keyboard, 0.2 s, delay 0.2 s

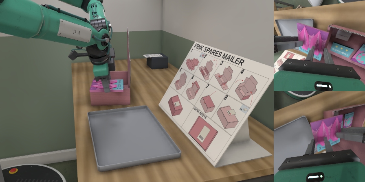R -113 311 864, 10 91 40, -8 -40 92, 32. L -120 310 962, 18 91 -38, -7 40 91, 32. Base. Camera 436, 0 36 93, 100 0 0

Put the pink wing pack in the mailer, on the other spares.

R> a1 r1 w40 x2 L> a1 w40 x2
